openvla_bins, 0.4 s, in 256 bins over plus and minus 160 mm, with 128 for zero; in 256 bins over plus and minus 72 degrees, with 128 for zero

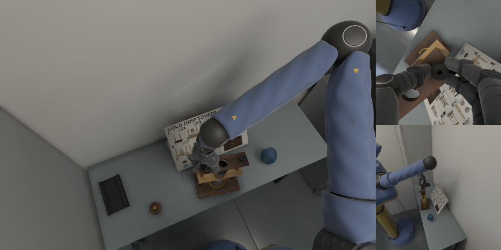R 68 173 1018, 1 47 88, -80 -52 29, 19, tips 0 -22 176, 15 19 177, -15 20 177. Base. Camera 1342, -1 -46 -89

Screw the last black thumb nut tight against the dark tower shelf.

128 128 128 128 121 115 46 128 117 131 128 137 130 128 137 130 128 128 128
